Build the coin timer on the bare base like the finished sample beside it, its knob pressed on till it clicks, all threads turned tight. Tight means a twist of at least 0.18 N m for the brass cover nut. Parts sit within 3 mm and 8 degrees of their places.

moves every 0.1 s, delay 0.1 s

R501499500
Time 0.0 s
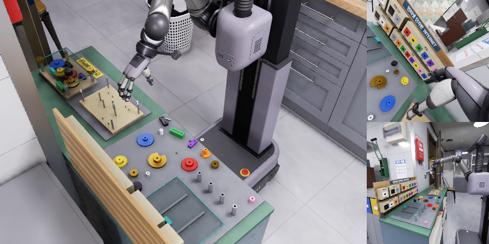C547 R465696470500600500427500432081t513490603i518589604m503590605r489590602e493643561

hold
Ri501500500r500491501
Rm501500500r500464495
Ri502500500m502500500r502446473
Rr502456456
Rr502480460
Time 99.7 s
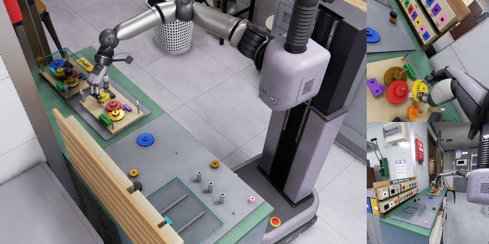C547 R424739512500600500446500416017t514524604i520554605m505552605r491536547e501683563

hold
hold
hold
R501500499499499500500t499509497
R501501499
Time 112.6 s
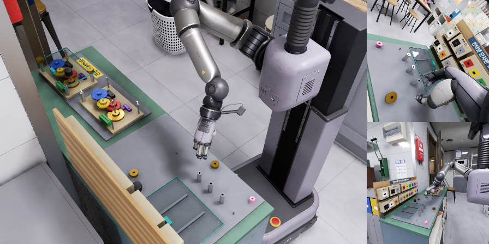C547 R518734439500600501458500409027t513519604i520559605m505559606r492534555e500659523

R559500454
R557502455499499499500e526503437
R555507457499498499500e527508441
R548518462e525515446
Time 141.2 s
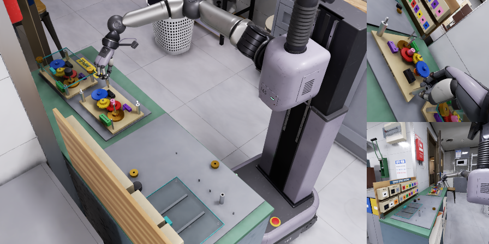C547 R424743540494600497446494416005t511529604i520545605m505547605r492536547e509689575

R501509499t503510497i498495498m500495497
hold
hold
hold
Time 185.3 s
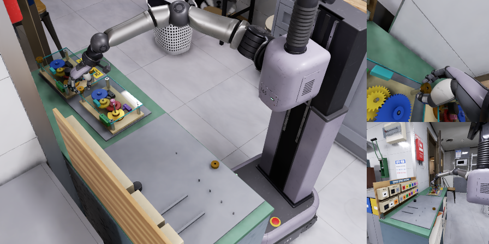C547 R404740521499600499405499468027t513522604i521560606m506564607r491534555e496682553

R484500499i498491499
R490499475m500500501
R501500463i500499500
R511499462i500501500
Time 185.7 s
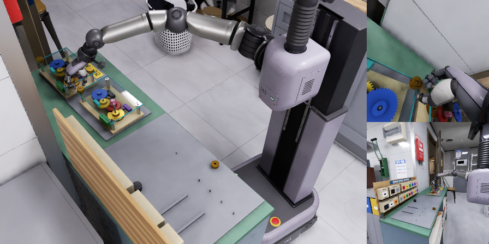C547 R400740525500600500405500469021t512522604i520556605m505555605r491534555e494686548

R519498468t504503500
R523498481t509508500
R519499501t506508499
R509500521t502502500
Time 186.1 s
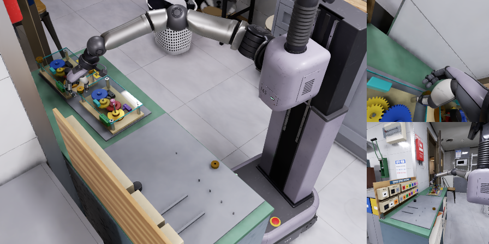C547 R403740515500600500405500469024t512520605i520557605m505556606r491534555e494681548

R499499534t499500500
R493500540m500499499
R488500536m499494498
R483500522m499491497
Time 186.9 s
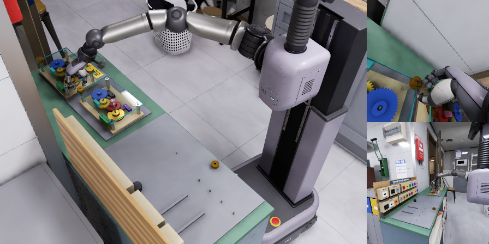C547 R400741525500600500405500469021t513522605i520556605m505556605r491534555e494685547

R519498468t504503500i500501500e504485507
R524498481t509508500e509484520
R519499502t506508499
R509499522t501503500
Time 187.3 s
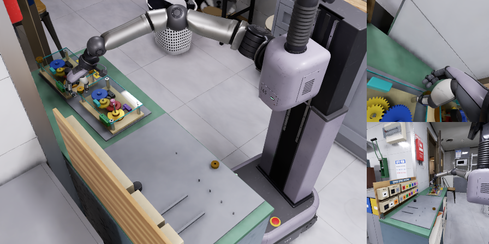C547 R404740515500600500405500469024t512520605i520556605m505557606r491534555e494681547

R499499533t499500500
R493500539
R488501535m499493498
R483500522m499491497
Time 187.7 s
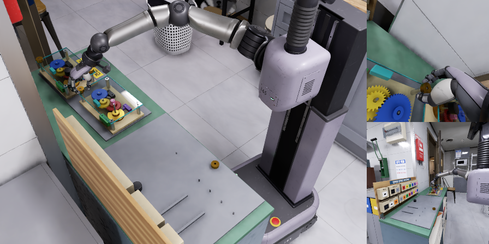C547 R404740521499600499405499468027t513523605i521560606m506564607r491534555e496681553

R484500499i498491499m500497499
R490499476i499496499
R500500463i500499500m500501501
R511499461m500501500
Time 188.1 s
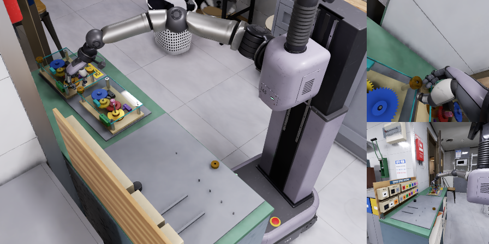C547 R400741525500600500405500469021t513522605i520556605m505556605r491534555e494685547

R519498468
R524497481t508508500
R519499502t506508499
R509499522t502502499
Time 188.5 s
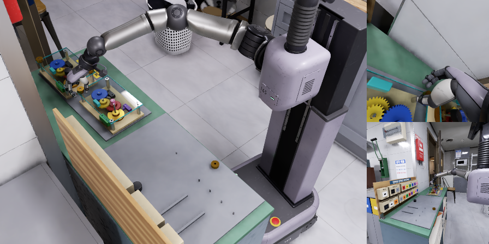C547 R404740515500600500405500469024t512520605i520556606m505556605r491534555e494681547

R497500533t500494500i500506500m500506500
R486500537m500505500
R484501535
Ri499501499m499499499
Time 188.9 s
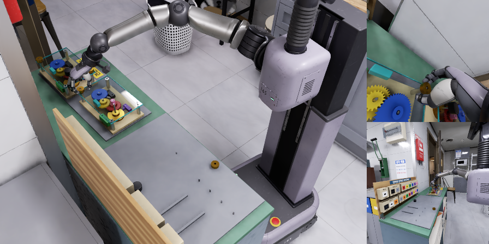C547 R404740522500600500405500469032t513519605i521562606m506564606r491534555e496681552

hold
R499498502
hold
hold
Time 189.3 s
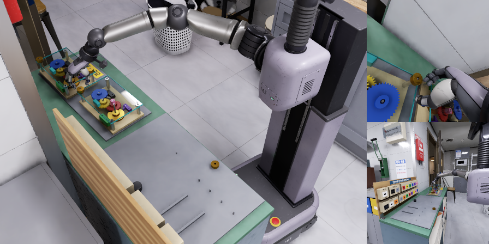C547 R401741528500600500405500469034t513516605i520563605m505563605r491534555e495684551

hold
R505499486500486500500
R508500475500475500500t500505500i500497501m500497501
R507500475500475500500t500506500i500496501m500496501
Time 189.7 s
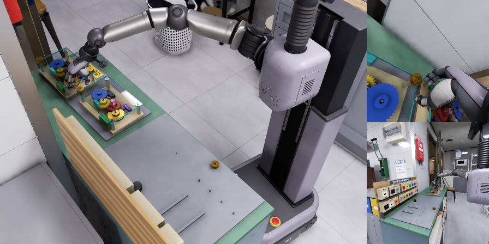C547 R401741528500600500406500467034t513516605i520563605m505563605r491534555e495684550

Ri500496500m500495500
R503499493t500505500i500500499m500494500
Rt499505500i500502500m500494500
Rt500500499m500495500
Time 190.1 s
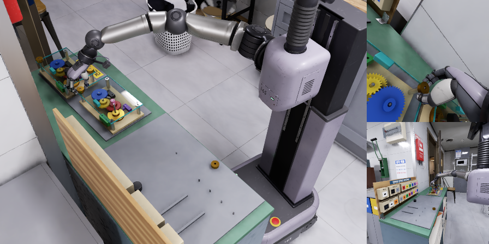C547 R403741521500600500415500447024t513522605i520559605m505558605r491534555e494687548

Rt501505499i500498500m500497499
Rt502514495i500492498m500493496r500500498
Rt503524492i499488497m500489495
Rt503525490i499489497m500488494r500500497
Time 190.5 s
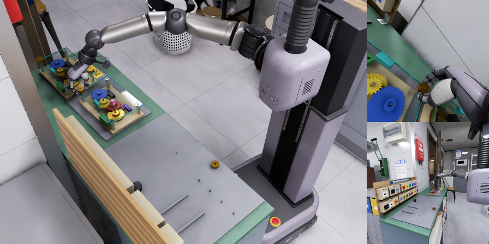C547 R403741521500600500415500447020t513524604i520558605m505556605r491534554e494687548

Rt503524491m500487495
R501498498500498500500r500500498
R501498498500496500500r500500498
R501498498500497500500r500500498
R501498498500502500500
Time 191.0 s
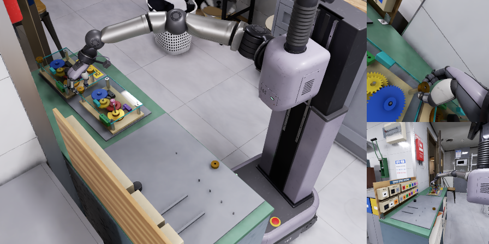C547 R403741522500600500416500446019t513525604i520557604m505555605r492534551e494687548

R502498498500518500500r500501498e505490509
R502498498500535500500
R502498497500548500500
R502499498500555501500r500501498
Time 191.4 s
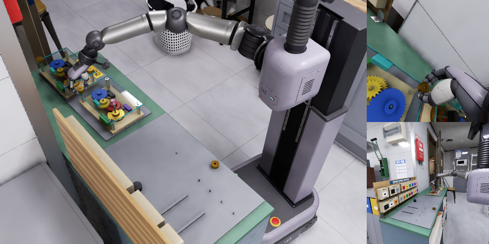C547 R403741521501600500409501458019t512525604i520557604m506555605r491535549e494685549

R501498498500549502500
R501498499500536502500
R501498500500521502500t506524491r500501499
hold
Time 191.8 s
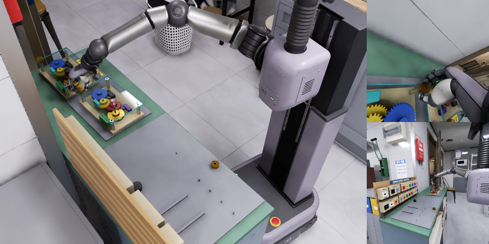C547 R403741521500600500400500508019t510525604i520557604m506556605r491536547e495676543

hold
R500498499
Rt505520493i499493498m499489495
Rt505518494i499494499m499490496
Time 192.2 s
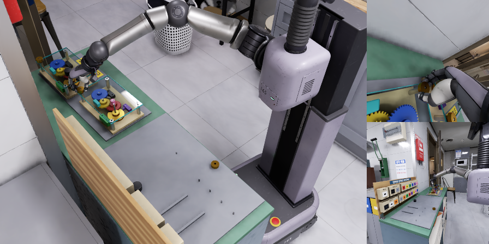C547 R403741521500600500401500517019t512525604i520557604m506556605r491537546e495675542

Rt505521492i499492498m499489495
R501498499500512500500t505524491i498490498m500488495
R501498499500530500500
R500498499500547500500t504524491
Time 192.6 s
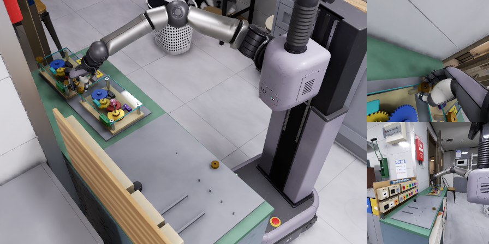C547 R403741521500600500403500522019t514525604i520557605m505555605r491537546e494675539

R499498499501557500500t503524491i499490497
R500498498501551501500
R500498498500537501500
R501498498500522501500
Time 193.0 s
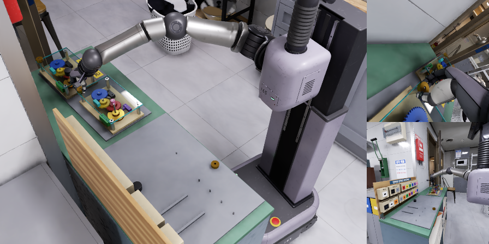C547 R403741521501600500425500566019t514524605i520556605m505554605r491537546e492680526

hold
hold
hold
hold
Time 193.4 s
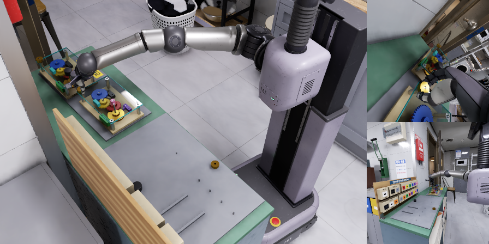C547 R403741521500600500438500579019t513524605i520556605m505555605r491537546e491686520

hold
Rt502518494i499493498m499492497
R500498499500496501500t501505499i500498500m500498499
R500498500500483501500t500499500i500501500m500501500e501478522
R500498500500468500500t500498500i500502500m501502500
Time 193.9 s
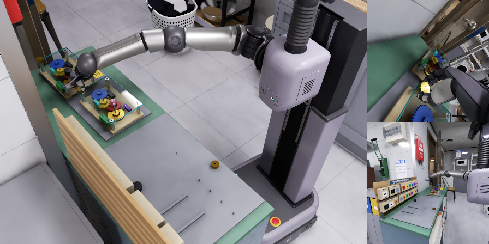C547 R403741521500600500437500577021t513523605i520557605m505556605r491537546e491686520

R501498500500454500500t500497500i500503500m500503500
R502499500500444500500t500496500i500505500m500504500
R503499499499439500500t500494500m500505500r500499504
R503499498499437500500i500502500r500497505
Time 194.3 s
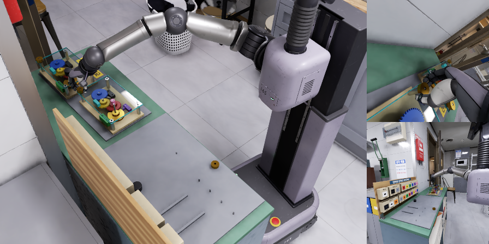C547 R403741521501600501405501531031t513518605i520562605m505560605r491536547e494675537

R502498499499438501500t499507500i500496500m500495500r500498508
R500498500500439501500t499507500m500495500
R499498502500443502500m500495500r500500504
R500498502500457502500t500506499i500496500m500501499
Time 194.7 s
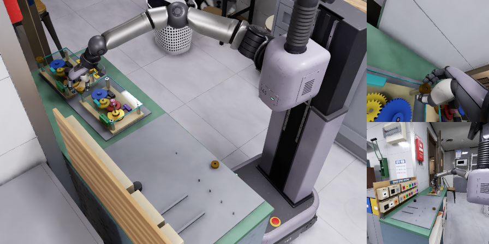C547 R403741520502600500404502473024t513522605i520559605m505558606r491534555e495680547

R501498502499472502500t500501499i500496500
Ri500496500
R501499501500498500500i500498500
R501499500501517500500t499511498i499496499m500496499r500500499
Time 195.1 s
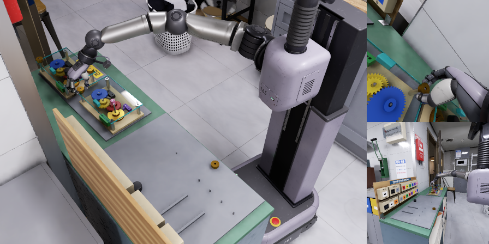C547 R403741521500600500416500445024t514521605i520556605m505560605r491534556e494687548

R501499499501535500500t501518495i499493498m500492498r500500497e505478504
R502499499500548500500t501513497i499495499m500495499
R501499499500554501500t502514496i499493498m500495499
R500499500500558501500t502517495i499492498m500493498r500500498
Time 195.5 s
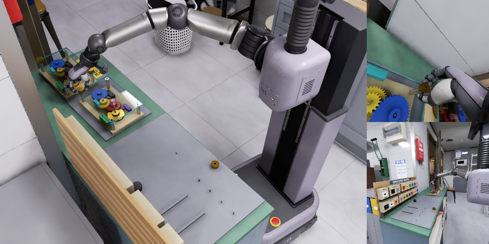C547 R403741521501600501403501478020t513524604i520556605m505558605r492534553e495682549

R500499501500561501500t502516495r500500498
R500498502500564501500t502518494i498491497m499491497r500500498e493499448
R500498502501564502500t503520492i498489496m499490496r500500498
R500498501501558502500t502522491i498488496m499489496r500500498
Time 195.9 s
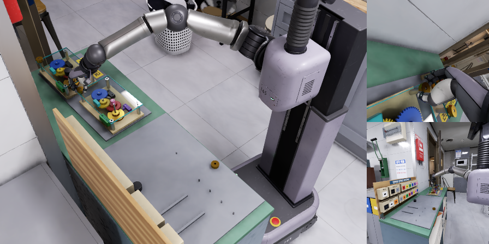C547 R403741521501600500409501542019t514525604i520555605m505557605r492534551e494675536

R501498501500542501500t502523491r500501498
R502498500500526501500t501524491m500491497r500501498
Ri498490497
hold
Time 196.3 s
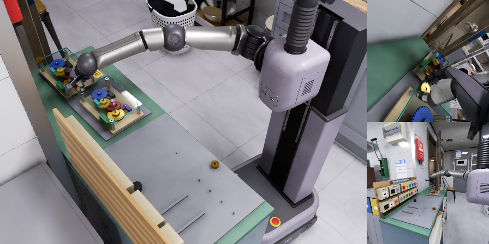C547 R402741521500600500436500577018t514524604i520554605m505556604r491535548e491685522

Rr500501499
hold
hold
Rt501514496i499493498m500494498
R502499501499497500500t500502500i500499500m500499500
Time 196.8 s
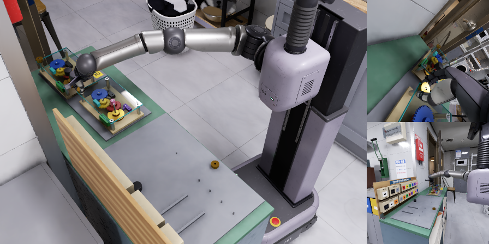C547 R402741521500600501438499579018t514525604i520555605m505557605r491536547e491687520

R502498502499484500500t500499500i500501500m500501500
R502499501499469500500t500498500i500503500m500503500
R502499501499455499500t500498500i500504500m500504500
R503500500499445499500t498495499i500506500m500506500r500499502e508476555
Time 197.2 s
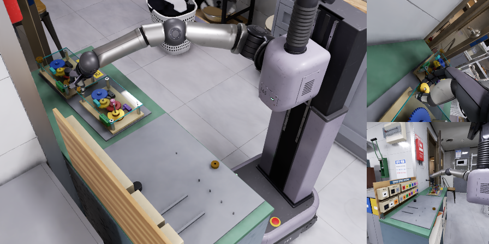C547 R402741521500600501425499566024t516521605i521557605m505559605r491536547e492681524

R503500500499439499500t497495499m500503500r500499504
R503499498499436500500r500498505
R502498497499437501500t498505500i499495500m500496500r500499507
R501497499499440502500t499505500i499495500r500499505
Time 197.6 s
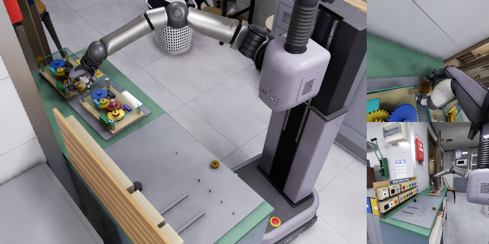C547 R403742521502600501400502507033t513516604i521562605m505563605r492534552e494676541

R500497501499443502500i500495500m500496500
R499497502498455502500t500504500i500499500m500501500
R500497501499470502500i500501500m500501500
hold
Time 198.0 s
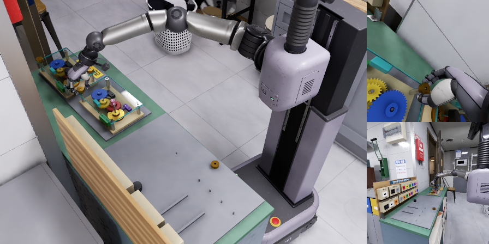C547 R403741521501600500412501452024t513522604i520558605m505560605r492534556e494685549

R501498500500496501500t500505499i499495499m500496499r500500499
R501499499500514500500t501514496i499491498m500491498r500500498
R501499499500532500500t502522492i499487496m500488496r500500497
R502499499500547500500t502523491i499488496e504470497
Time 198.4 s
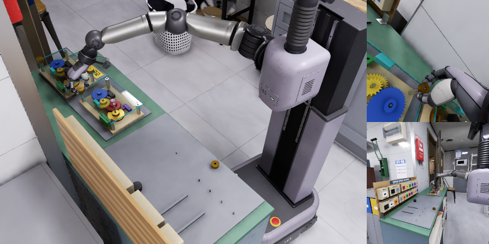C547 R403741521500600500413500451020t513523604i520556605m505557604r492534554e494687548

R502499499500555500500t503524491i498488496m499490496r500500498
R501499500500560501500r500500498
R501498501500562501500t504522492i498488497m499488496r500500498
R501498501500557502500t505522492r500500498
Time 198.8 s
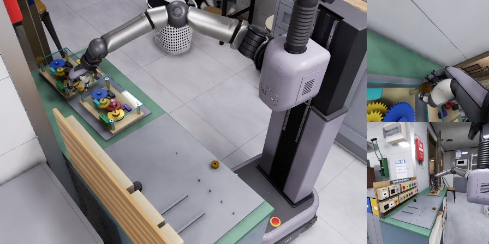C547 R403741521501600500400501507019t511525604i520555605m505557604r492534552e495677545

R501498501501542502500
R501498501501526501500r500501498
hold
hold
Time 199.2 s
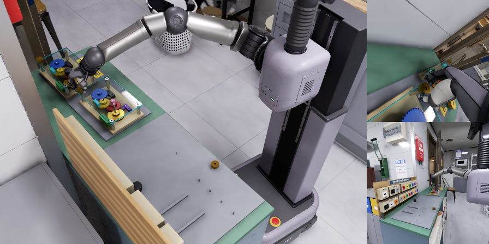C547 R403741521500600500413500549019t511524604i521554605m505557605r492534549e493675532

Rt506523491r500501498
hold
hold
R501499501500518500500
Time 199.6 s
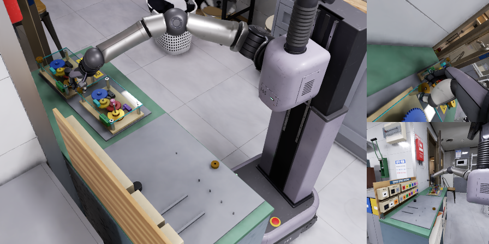C547 R403741521500600500414500551019t512524604i521554605m505557605r492535547e493676531

R501499501500533500500
R501499500500535500500
R502499500500526500500
Rt508524491i497489496r500501500
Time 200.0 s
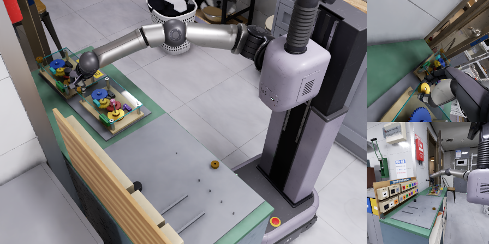C547 R402741521500600500432500573018t510524604i521553605m505556605r492535547e492682524

hold
R503499500500503500500t510524491
hold
hold
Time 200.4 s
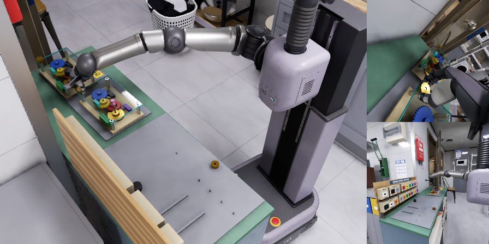C547 R402741521500600500438500578018t510524604i521554605m505556605r492536547e491686520

hold
Rt508518494i497491497m500492497
R502499501500497500500t503506499i499497499m500497499
R502498501500484500500t500499500i500501500m500501500e500479521
R502499502500469499500t500498500i500502500m500502500
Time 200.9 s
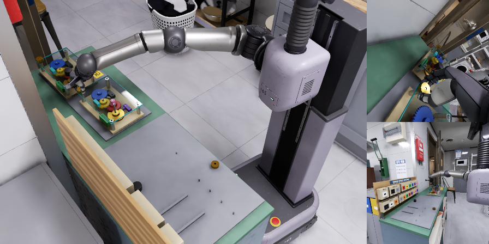C547 R402741521500600501435499576021t511523604i522555605m505557605r492536547e491684522

R502499501499456499500t500497500i500503500m500503500
R503499500499444499500t499497500i500504500m500504500
R503499498499436500500t501501500i498498500m501497500r500497508
R502499497499434500500i498495500
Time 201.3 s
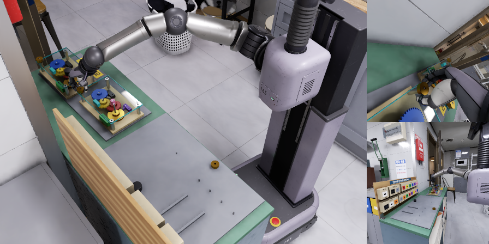C547 R403741522501600500409501541028t511519604i522558605m505560605r492536547e493676532

R501498497499436501500t502501500
R501497499499444502500t501501500i499498499m499500500
R501497500499459502500t501511498i499493498m500496499r500501500
R501497501499475502500t501520494i499490496m500491496r500500498
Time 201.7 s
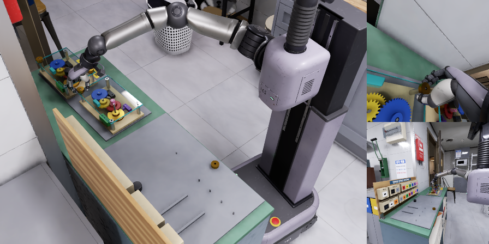C547 R403741521501600500403502476024t513521604i520556605m505558605r492533555e495680547

R501498501499489501500t502524492i498487496m500489496
R501498501500502501500t500516495i499491497m500493497r500500498
R501498500500521500500t499517494i499490497m500492497r500500498e501488496
R501498499500538500500t499519493i499489497m499491497r500500498
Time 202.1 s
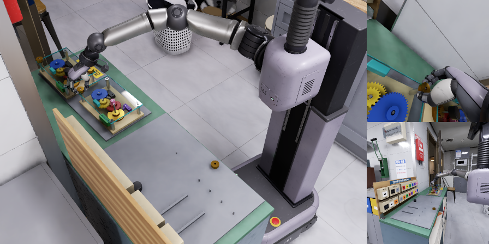C547 R403741521500600500407500464019t515524604i520555605m505556605r492534553e495683549

R501498500500543501500i498490497m499491497r500500498
R501497501500535502500t501514495i498493498m499492497r500500498
R501497502500522502500t505517495i498492498m500490497r500500498
R501497503500512501500t507519493i498491497m500488495r500501498
